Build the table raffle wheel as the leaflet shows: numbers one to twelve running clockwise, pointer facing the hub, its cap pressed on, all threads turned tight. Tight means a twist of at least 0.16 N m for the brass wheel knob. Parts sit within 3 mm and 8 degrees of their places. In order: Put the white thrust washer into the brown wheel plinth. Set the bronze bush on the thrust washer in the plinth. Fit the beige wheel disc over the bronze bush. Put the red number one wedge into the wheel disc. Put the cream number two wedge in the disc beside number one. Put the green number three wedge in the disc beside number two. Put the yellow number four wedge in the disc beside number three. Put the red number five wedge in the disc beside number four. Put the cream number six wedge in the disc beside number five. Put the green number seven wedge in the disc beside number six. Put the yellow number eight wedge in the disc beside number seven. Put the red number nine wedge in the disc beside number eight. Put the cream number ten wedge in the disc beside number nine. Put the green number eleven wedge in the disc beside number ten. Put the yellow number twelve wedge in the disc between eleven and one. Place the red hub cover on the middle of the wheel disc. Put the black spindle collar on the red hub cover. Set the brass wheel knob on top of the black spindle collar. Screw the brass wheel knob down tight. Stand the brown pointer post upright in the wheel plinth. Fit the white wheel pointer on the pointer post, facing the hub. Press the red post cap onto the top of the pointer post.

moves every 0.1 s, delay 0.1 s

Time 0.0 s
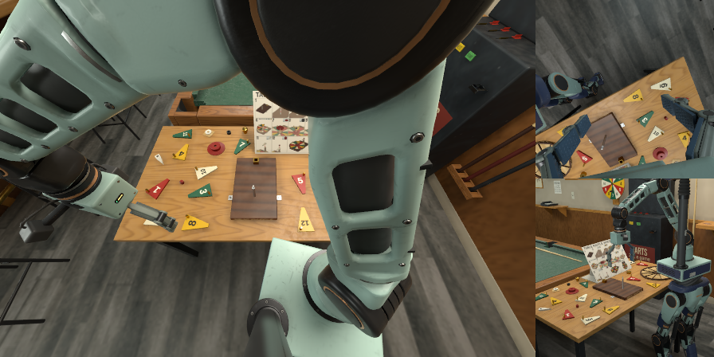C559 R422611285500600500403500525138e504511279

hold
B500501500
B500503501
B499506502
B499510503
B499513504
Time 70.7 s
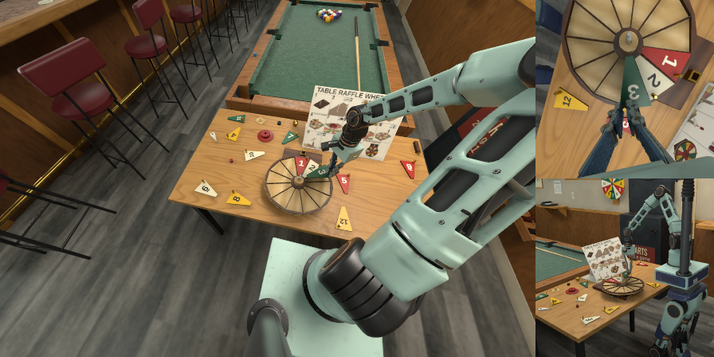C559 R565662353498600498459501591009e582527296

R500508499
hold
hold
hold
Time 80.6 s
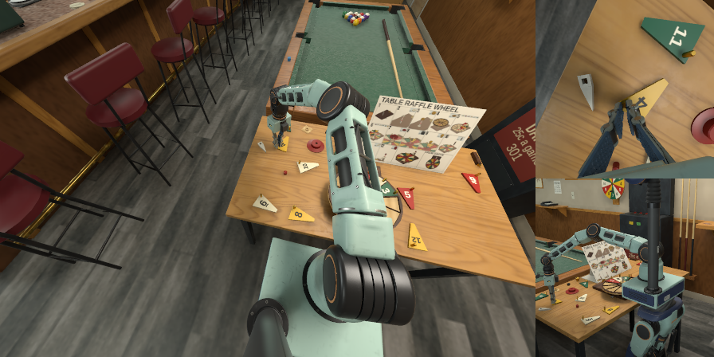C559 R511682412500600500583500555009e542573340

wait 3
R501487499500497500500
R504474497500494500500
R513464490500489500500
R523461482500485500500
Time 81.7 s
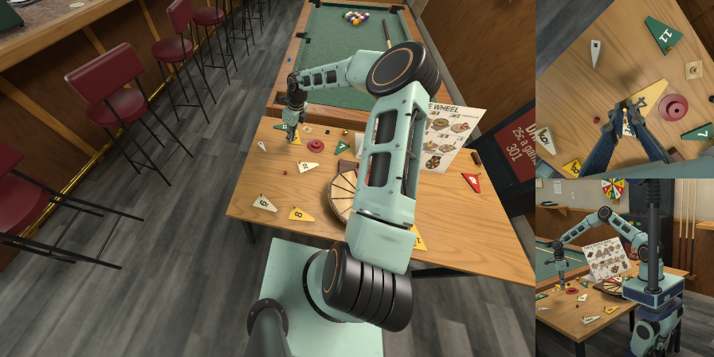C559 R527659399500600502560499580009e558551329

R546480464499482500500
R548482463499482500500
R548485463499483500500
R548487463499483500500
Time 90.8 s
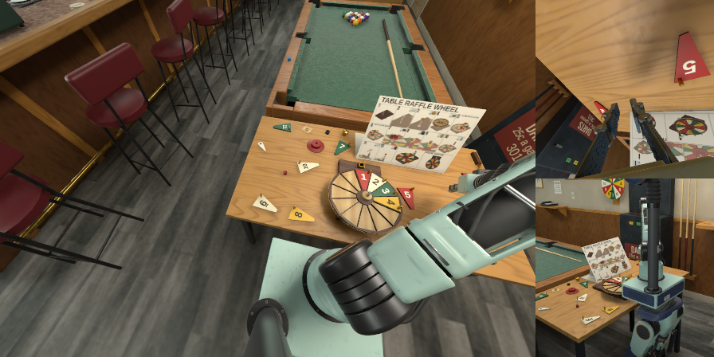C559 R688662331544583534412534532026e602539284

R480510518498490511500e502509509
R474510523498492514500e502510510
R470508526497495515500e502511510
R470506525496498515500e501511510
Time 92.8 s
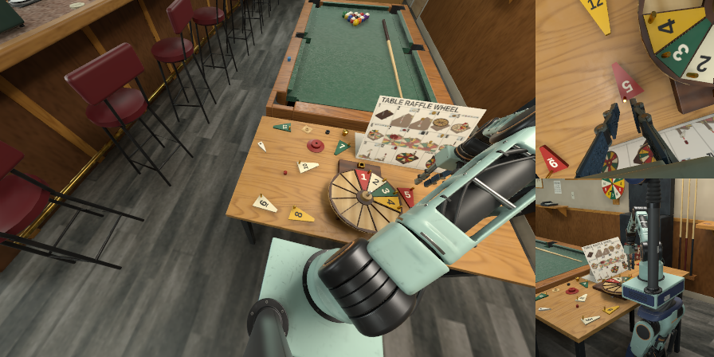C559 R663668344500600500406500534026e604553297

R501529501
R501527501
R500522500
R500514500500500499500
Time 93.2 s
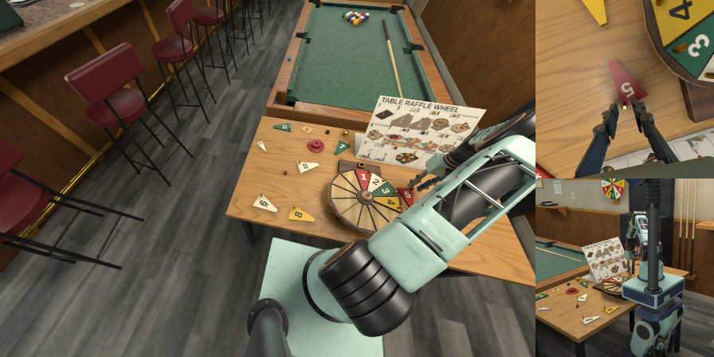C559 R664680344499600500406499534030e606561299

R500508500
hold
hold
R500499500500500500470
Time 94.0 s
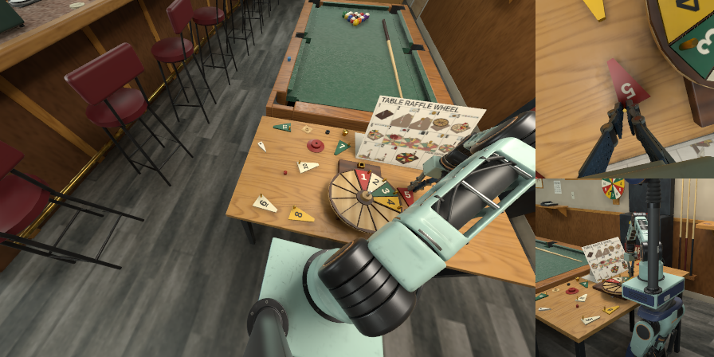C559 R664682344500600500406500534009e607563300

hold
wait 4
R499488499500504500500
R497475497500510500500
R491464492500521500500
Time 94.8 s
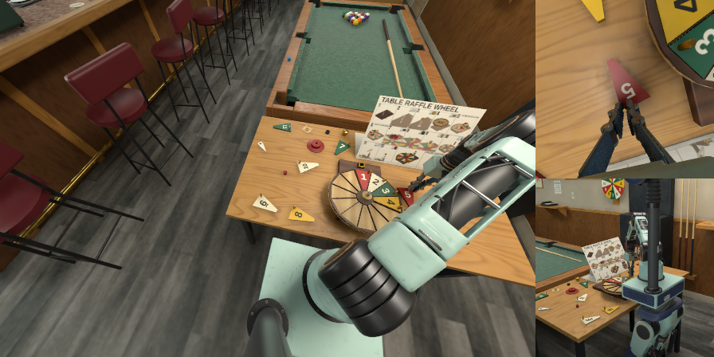C559 R663681344500600500407500536008e606561299

R484460486500530500500
R478459479499536500500
R473462474499539501500
R471467472499540501500
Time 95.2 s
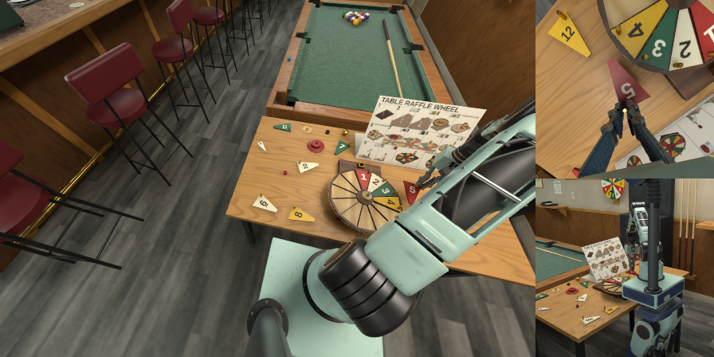C559 R657664338501600500429501571008e597543297

R469471471499540501500
R467476469499541501500
R467480469499540501500
R468485469499540501500
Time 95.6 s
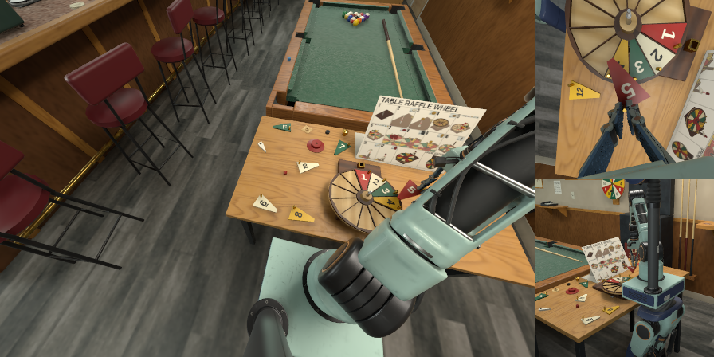C559 R643651325501600500483500599008e583526293

R469491469499541501500
R469498471499540501500
R471505473499539501500
R475516476499538501500
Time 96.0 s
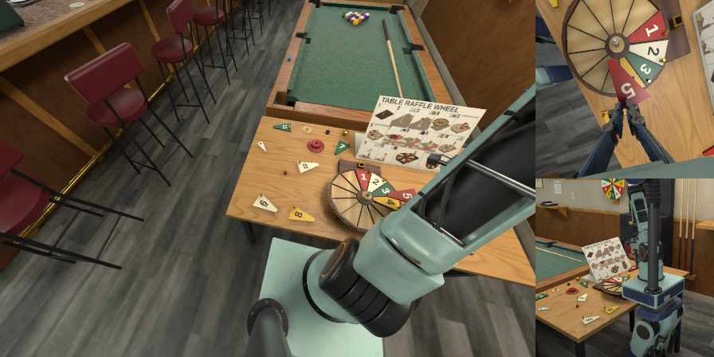C559 R629647312500600499543500590008e571516289

R481526482499535501500
R489532489499526501500
R495531495499515500500
R498524498500506500500
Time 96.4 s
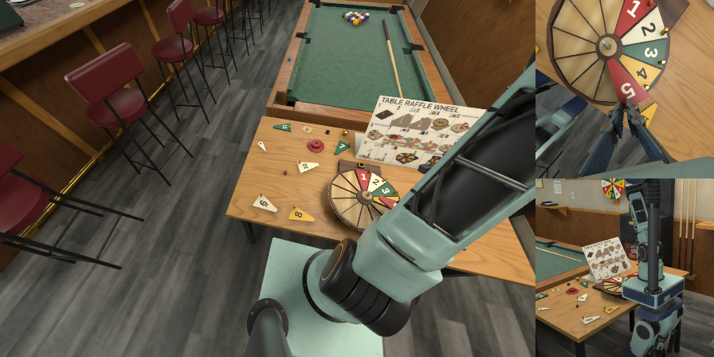C559 R621657304498600499582502557008e570518292

R500515499
R500507500
R500502500
hold
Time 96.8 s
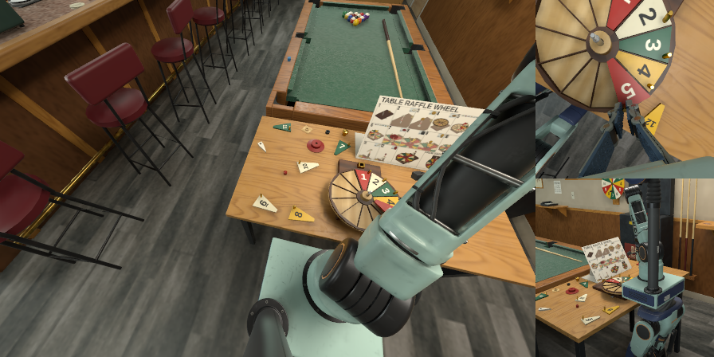C559 R620665304498600499585502553008e574522295

hold
hold
R500503501
R500506501500501501500
R500507500
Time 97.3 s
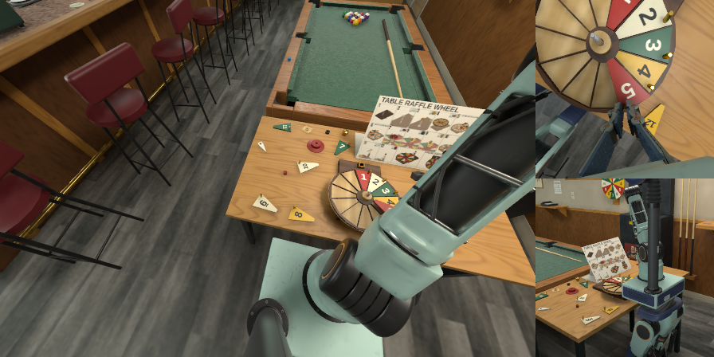C559 R620665304498600499585502553008e575522295

R500507500
R499506500
R499505500
R500504500
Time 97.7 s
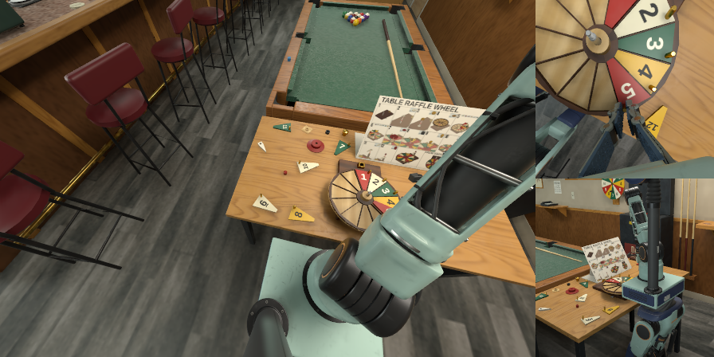C559 R620668304497600499585503552008e577524296

R500503500
R500502500
hold
R500500500
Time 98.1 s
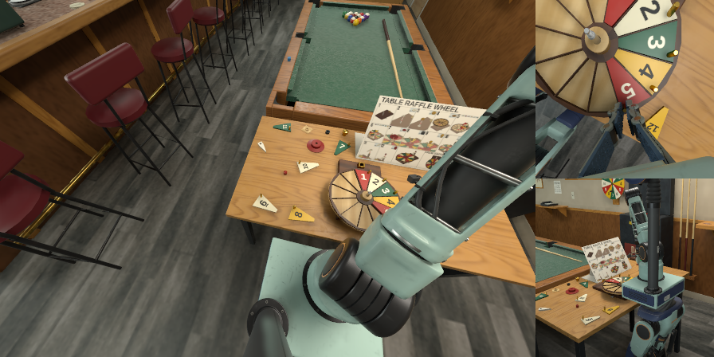C559 R620670304497600499585503552008e578525296

hold
R500500500500500500517
hold
hold
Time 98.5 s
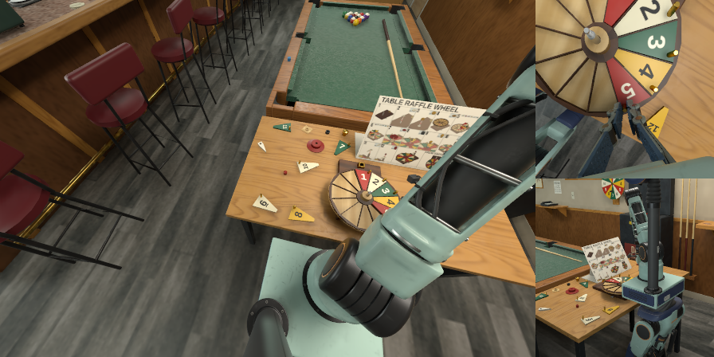C559 R620670304497600499585503552016e578525296

hold
hold
hold
R500487500500499500500
R497475501500497500504
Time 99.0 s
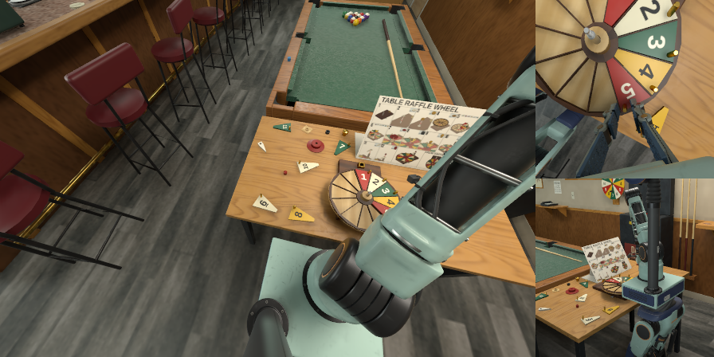C559 R620669304497600499585503552026e578525296

R479473505500489500500
R461477511500481500500
R448482514500479500500
R443486514500480500500e465480485
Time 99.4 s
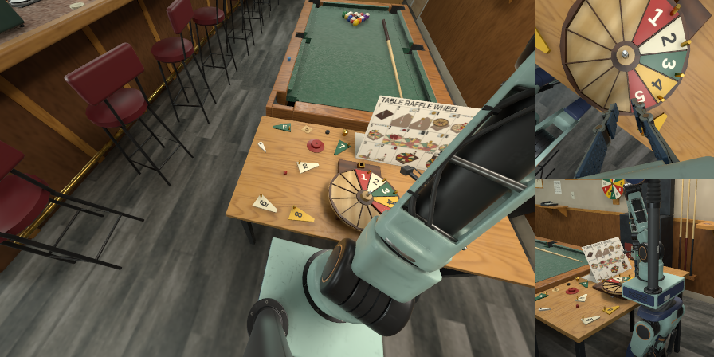C559 R608658307498600499573502568030e567516292

R441489514500481500500e467483485
R440491515500483500500e469487487
R441493515500484501500
R441493516500484501500
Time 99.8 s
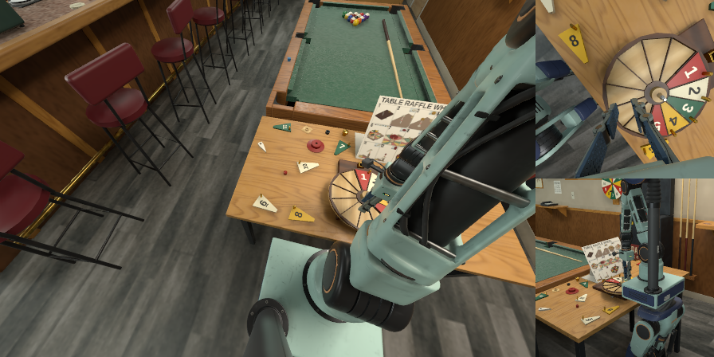C559 R582654314500600499551501586030e551509286

R440493515500484501500
R441494515500484501500
R440495515500484501500
R440496516500484501500
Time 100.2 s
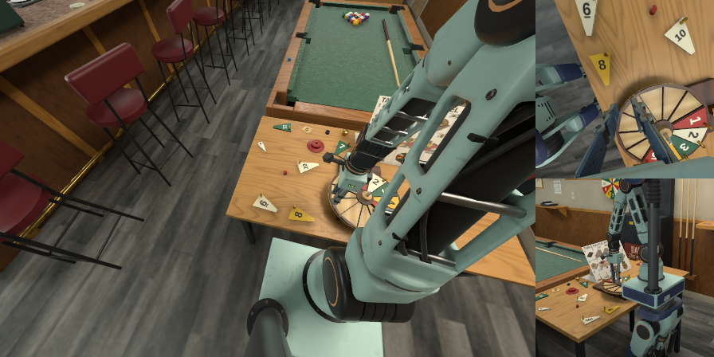C559 R556651321500600498528502596030e540505281

R439496516500484501500
R440497515500484501500
R439497515501484501500
R439498516501483501500
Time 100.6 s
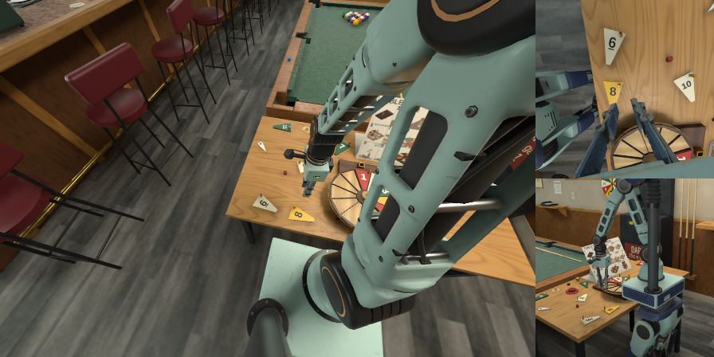C559 R529649327501600498503502600030e530505281

R439499516500482502500
R440500515500482502500
R446500514501483501500
R453501512501483501500
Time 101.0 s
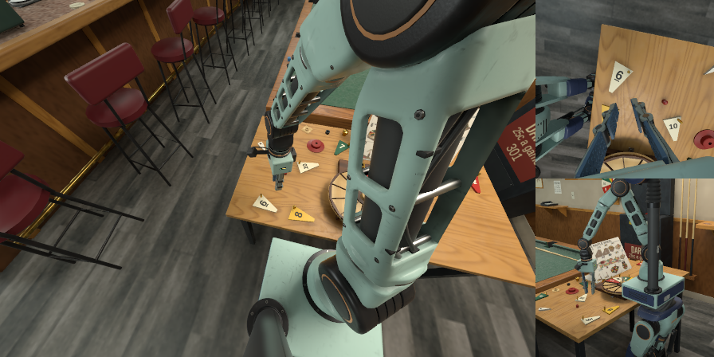C559 R503649334501600499477501597030e521508285

R463504510500484501500
R475506507500485501500
R488504503500491501500
hold
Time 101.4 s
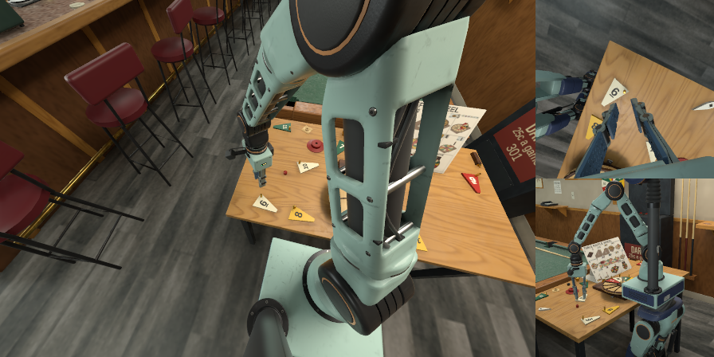C559 R489650338501600499455501589030e515512290

hold
hold
R500500500
hold
R500502500
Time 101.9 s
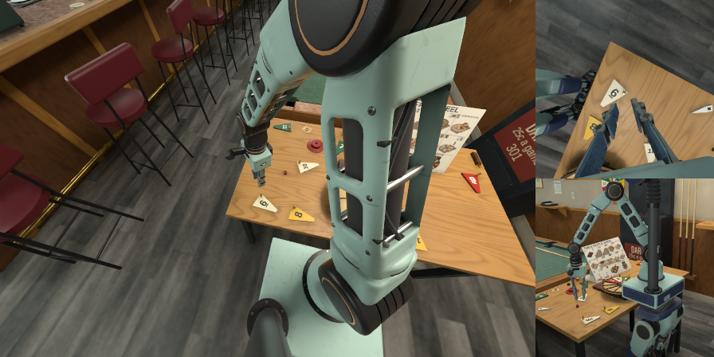C559 R488650338500600499454501589030e515512291

R500508500e502508500
R500516500e502516499
R500522500e501521500
R500526500e499523503
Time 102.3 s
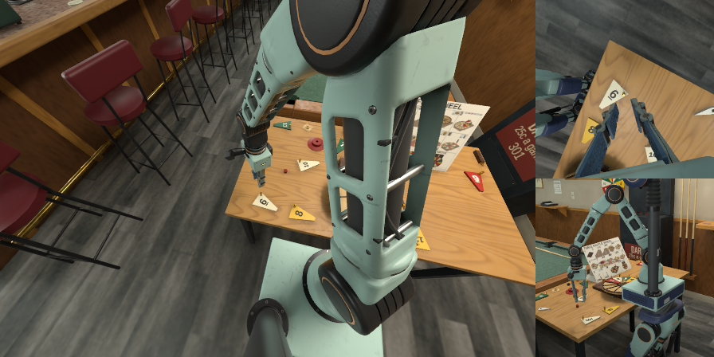C559 R488651338500600499454501589030e515511291

R500525500e499523502
R500522501e500521500
R500521500e500521499
R500521500e500521499
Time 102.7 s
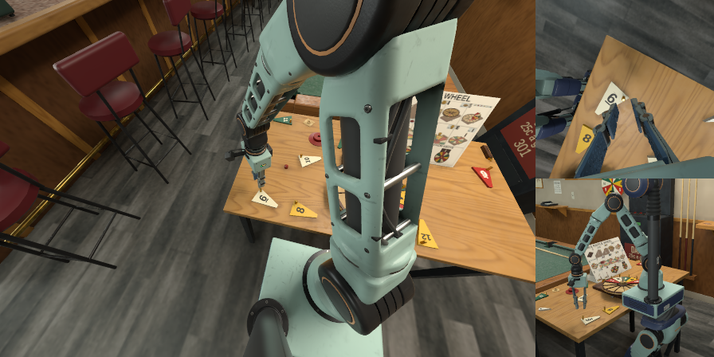C559 R488652338500600499454501589030e514511292

R500517500e502519497
R500512500e503515495
hold
hold
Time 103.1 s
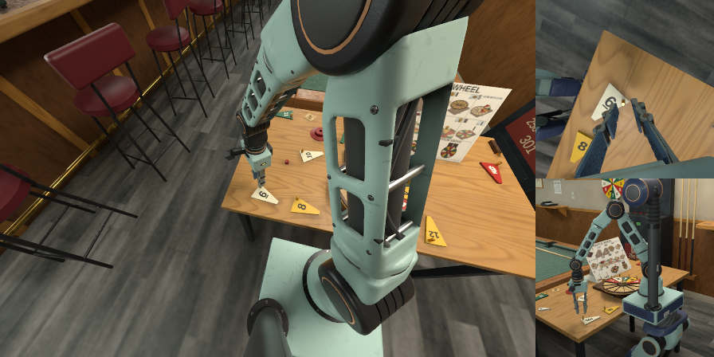C559 R488650338500600500454501589030e515511291

hold
R501501500500500500500
hold
R501502500
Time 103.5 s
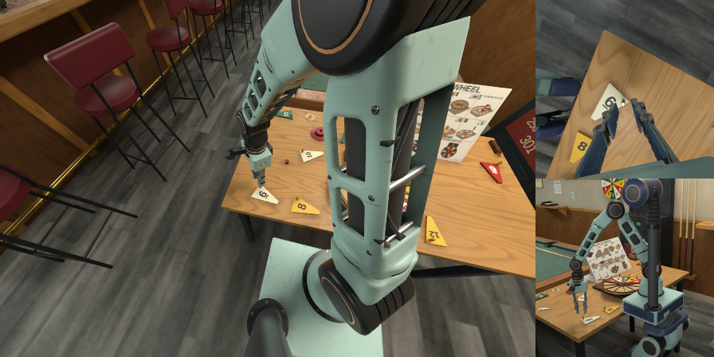C559 R488650338500600500454501589030e515512290

R502509499
R503516498
R503519499
R501517500501500500500
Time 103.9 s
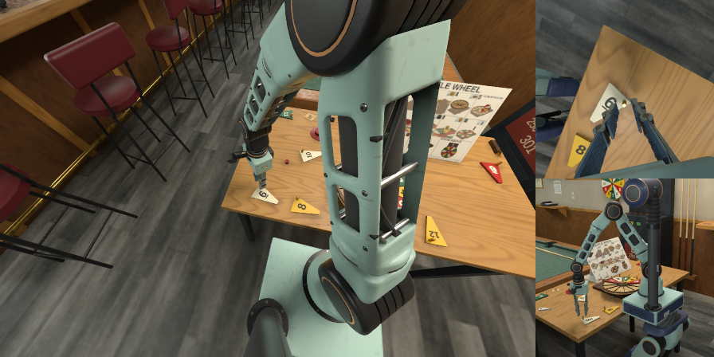C559 R489655337500600499454501589030e514513293

R500513500
R500508500
hold
hold
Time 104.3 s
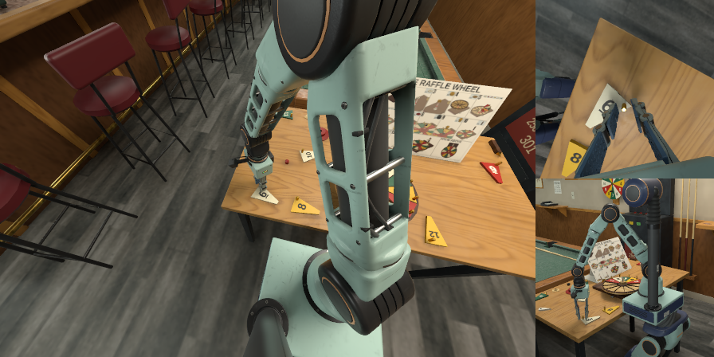C559 R490660338500600500454500589030e512516296

R500500500500500501470
hold
R500500500500500500500
hold
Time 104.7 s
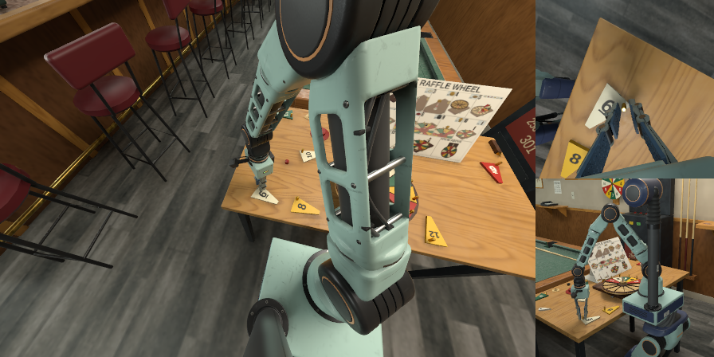C559 R490660338500600500454500589015e512516297

hold
hold
hold
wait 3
R501488500500497500500
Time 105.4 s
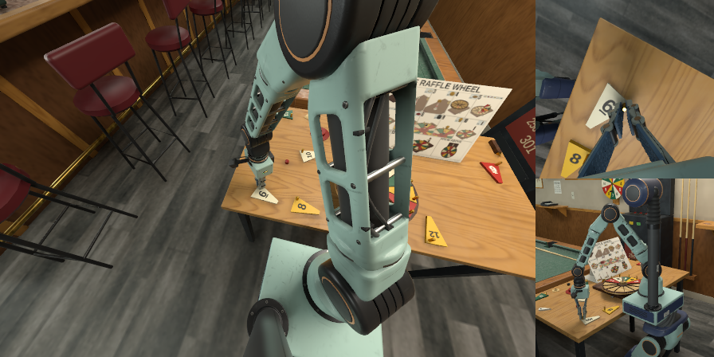C559 R490660338500600500454500589009e512516296

R504474500500492500500
R516464500500484500500
R529461500500476500500
R542463500500472500500
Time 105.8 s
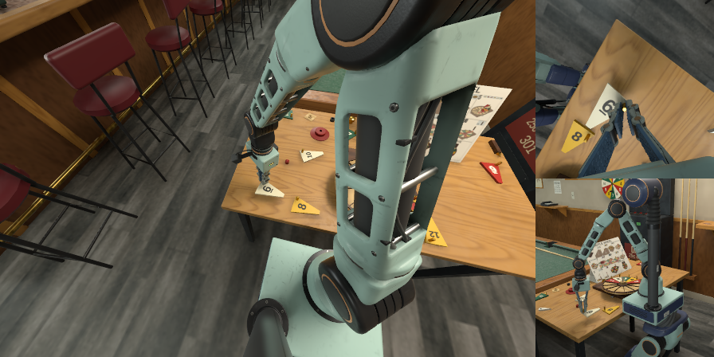C559 R495648338500600501439499579009e518511290

R551468500500471499500
R556475501499471499500
R559480500499471499500
R560483498500471499500
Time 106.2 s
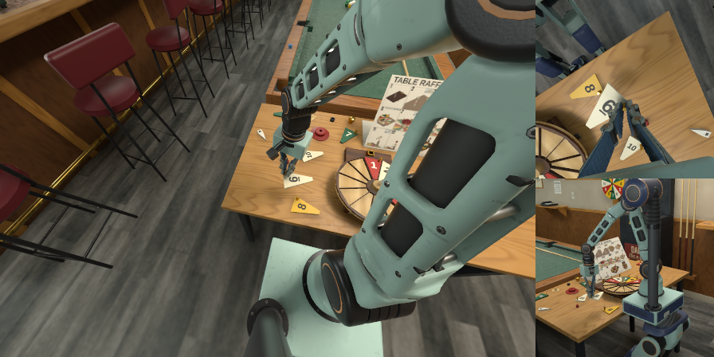C559 R517635337499600501411499545009e531504277

R561484496500471499500
R560487494500472499500
R561489492500472499500
R560490488500472499500
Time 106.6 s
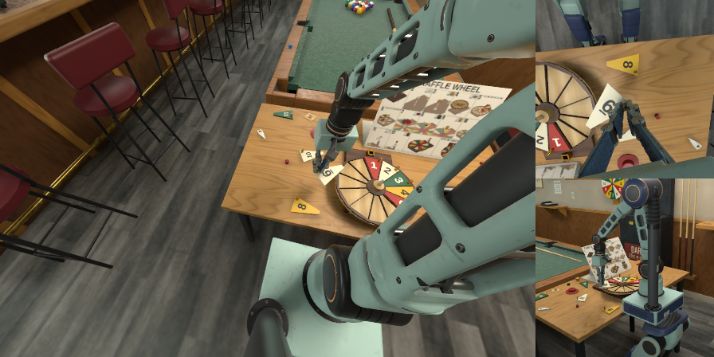C559 R544628335498600502400498503009e537502268

R560491485500471499500
R559493480500470499500
R557495476500470499500
R555498471500470499500
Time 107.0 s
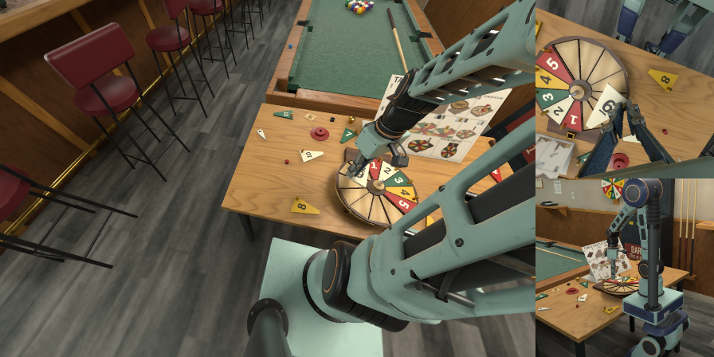C559 R570624327497600502409498459009e541501264

R553500467500470499500
R551503462500469499500
R545508459499470499500
R538516459499469499500
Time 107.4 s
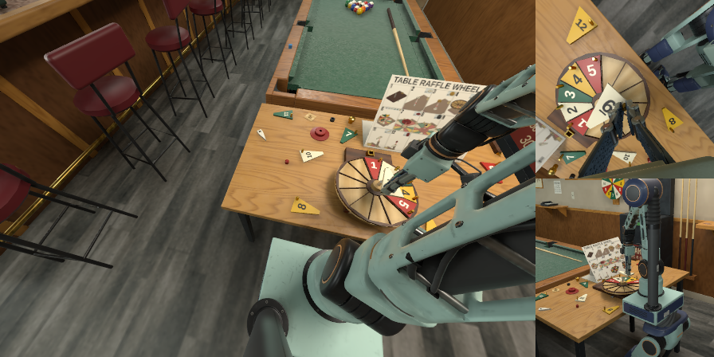C559 R592625311497600501437499423009e544501262

R532523462500469499500
R520529474500476499500
R510532487499484499500
R503526496499492499500
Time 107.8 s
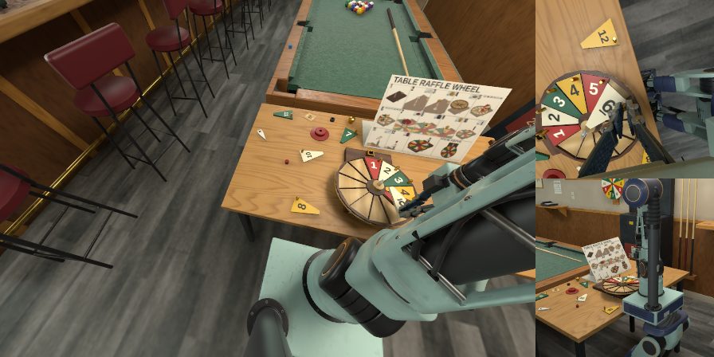C559 R604635298496600500472499404009e552503266

R501518499
R500508500
R500502501500500500500
hold
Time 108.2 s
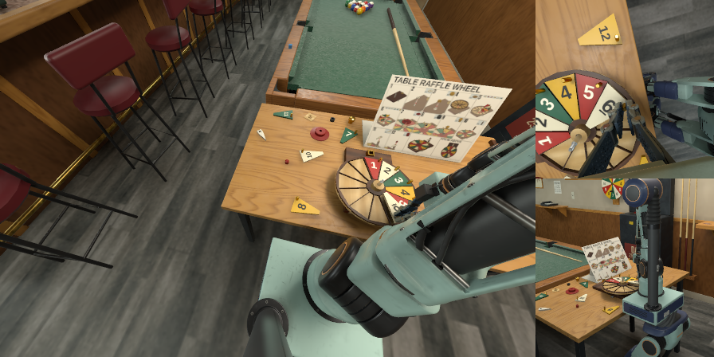C559 R604642297497600499476499403009e557505270

R500500500
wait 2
R500502500
R500505500499499500500
R499506500
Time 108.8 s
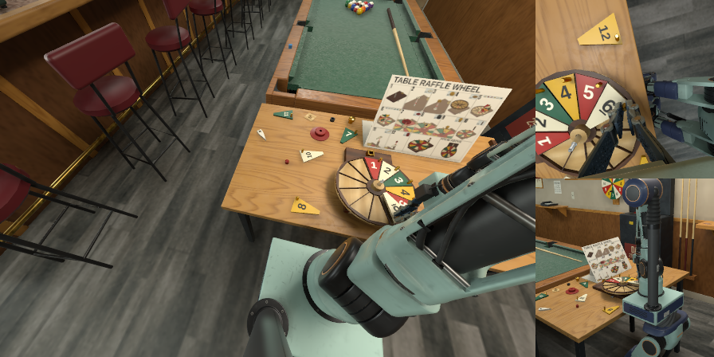C559 R604643297497600499476498403009e557505271

R499506500
R500506500
R500506500
R500504500
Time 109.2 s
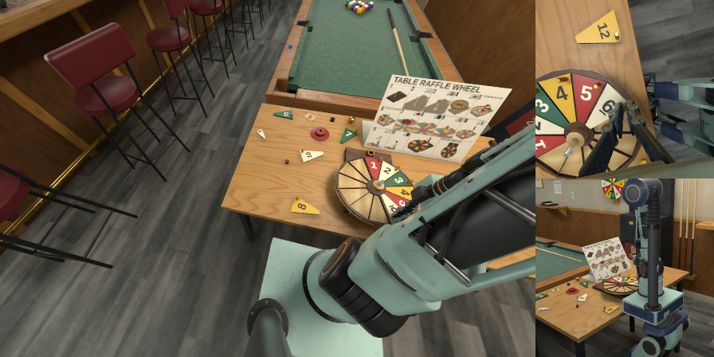C559 R604645297497600498477498403009e559506273

R500502500
R500501500
hold
hold
R500500500500500500517
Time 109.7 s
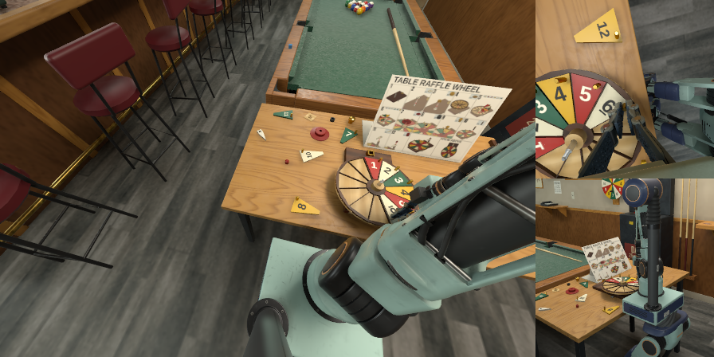C559 R604646297497600498477498403009e560506273

hold
hold
hold
hold
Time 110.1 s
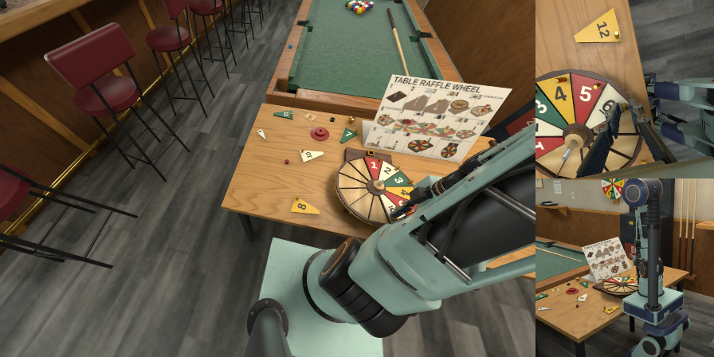C559 R604646297497600498477498403026e560506273

hold
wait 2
R500488500
R500477503500503500504
R499473518501516502500
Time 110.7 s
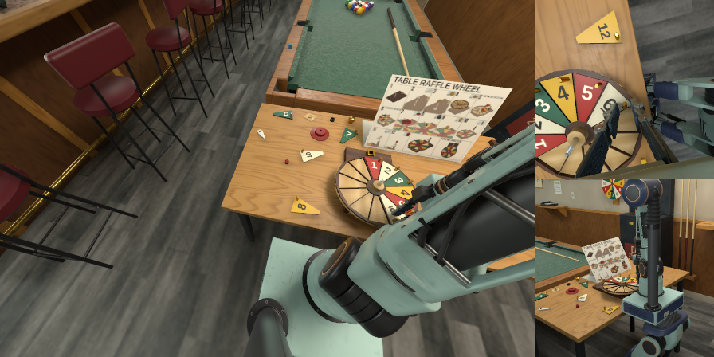C559 R604643297497600499476498403026e559506272

R500476537501529504500
R501480550502532504500
R500483557503531503500
R499485559503529503500
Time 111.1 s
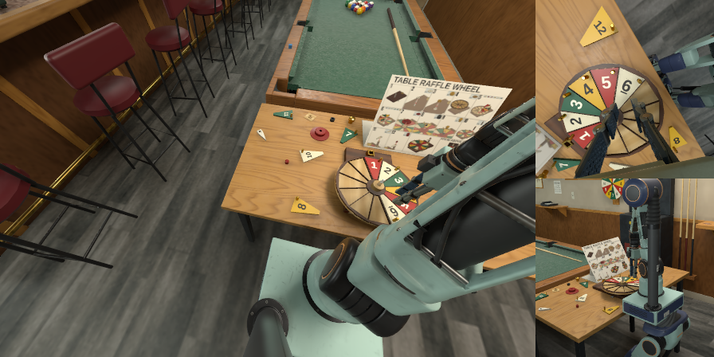C559 R604633314493600503440498420030e555505273

R500487561503528503500
R500490560504526502500e500509526
R500492561504526501500
R500494561504526501500
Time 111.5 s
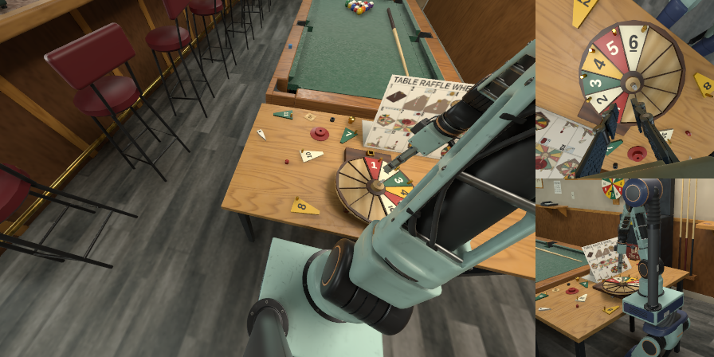C559 R604627341492599511413498451030e556509283

R501495562505527501500
R501497561505527500500
R500500561504526499500
R501503562505527499500
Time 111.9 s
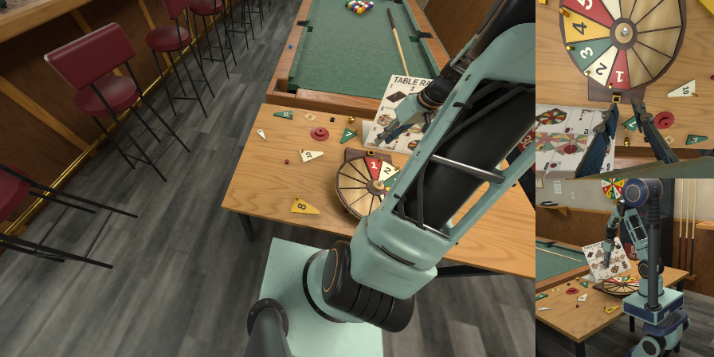C559 R605625368497598518401499490030e556515296

R501507562505527499500
R501512558505527498500
R501519558505529498500
R501527551504528498500
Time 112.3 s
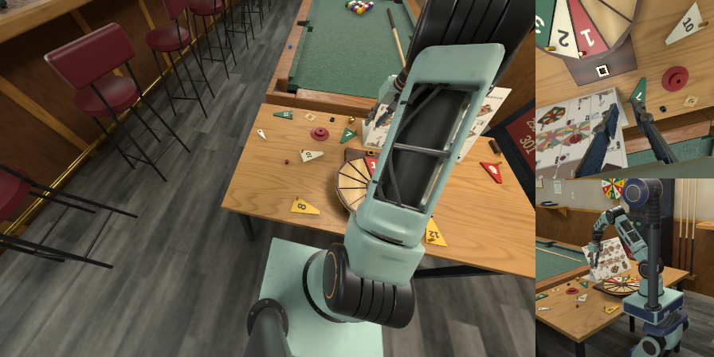C559 R605629394507597522405499531030e553526312

R501533543504526497500
R501535528504520497500
R502532515503514497500
R503524505502509498500e492517511
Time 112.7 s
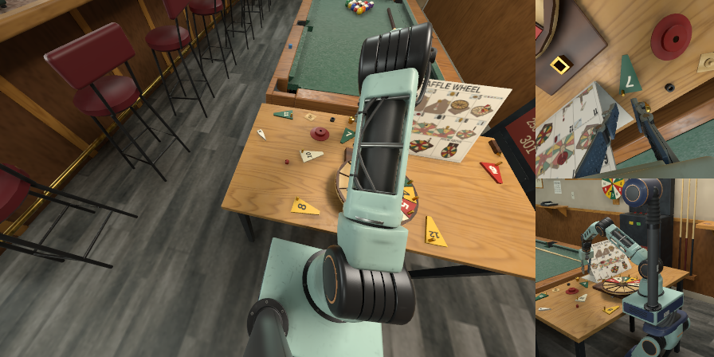C559 R605643410517596522422500562030e548543327

R501517501501505499500e494510506
R501508500e498503502
R501503500501500500500e499500500
hold
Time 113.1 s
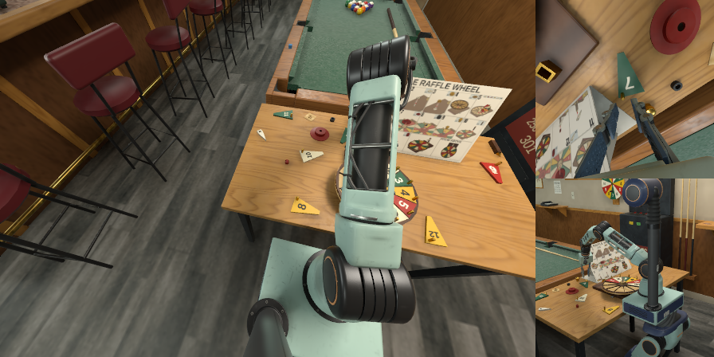C559 R606649412520596522426500567030e546548330

hold
hold
hold
R500507499
R500515499
